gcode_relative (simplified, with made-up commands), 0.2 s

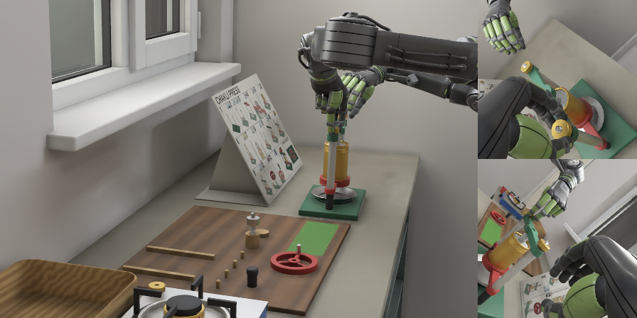R 553 -132 207, 11 59 -80, -15 80 58, 30, tips 15 25 124, 21 69 125, 4 70 125, -12 70 122, -28 72 109. L 455 130 216, 1 1 -100, -21 98 1, 17, tips 16 -29 124, 23 -62 125, 4 -60 125, -10 -43 56, -22 -42 51. Base. Camera -393 1657 588, 57 -78 -25, -80 -59 2

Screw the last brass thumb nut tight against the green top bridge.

T1 G91 G1 X0.0 Y0.0 Z0.0 A0.0 B0.0 C0.0 S30.4
T2 G91 G1 X0.1 Y0.2 Z-1.0 A0.3 B-0.3 C-5.7 S2.0
